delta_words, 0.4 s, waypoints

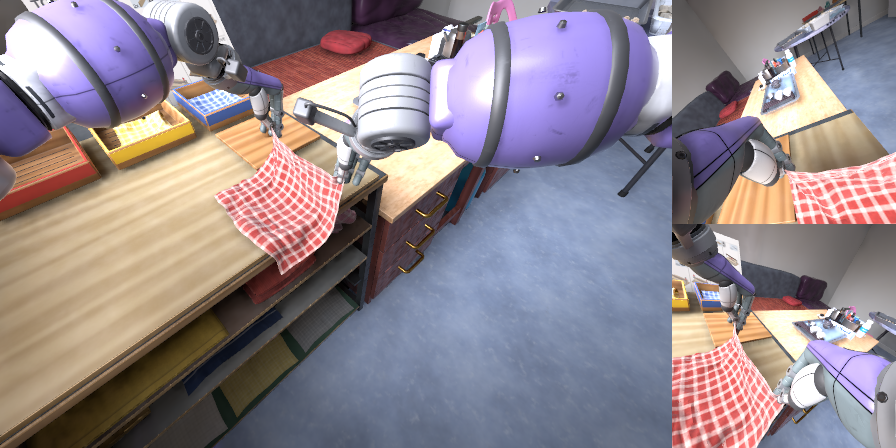R 9 322 375, -25 97 6, 17 -1 99, 0, tips 12 45 124, 21 48 125, 4 51 127, -13 47 122. L -123 324 511, 6 100 -3, -51 1 -86, 0, tips 13 -53 120, 23 -49 125, 3 -53 128, -13 -47 122. Base. Head 0 50. Camera 437, 0 77 64, 100 0 0

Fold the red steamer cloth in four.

R left 21 near 20 tipaway 3 cw 3 tipright 1t509540474i497476487m501484491r500501500 L left 22 up 1 near 20 tipaway 3 cw 3 tipright 3t507472481i495525486m503518490r500499500 B500500500
